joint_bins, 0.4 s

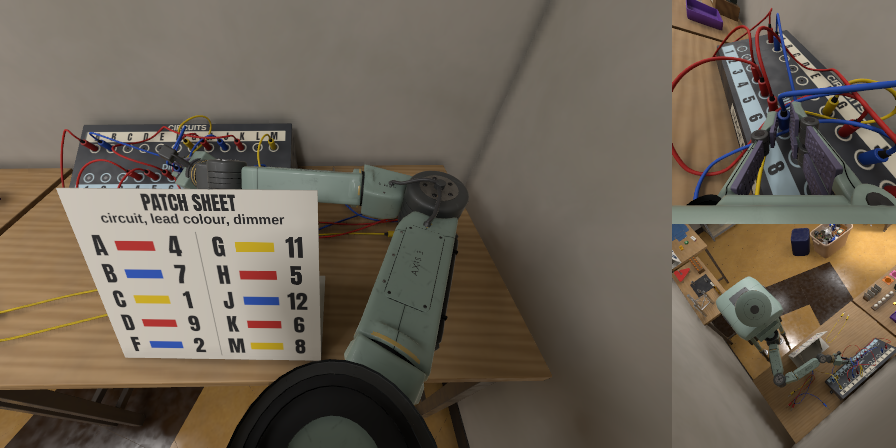R joints 34 92 -88 117 -143 39 33, 773 357 939, 61 71 -34, 77 -45 45, 15. Torso joints 581. Base. Head -2 47. Camera 235 -3 1310, 68 -2 -73, -3 -100 0

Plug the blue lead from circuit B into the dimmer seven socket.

128 120 121 123 118 124 127 0 130 128 128 128 128 128
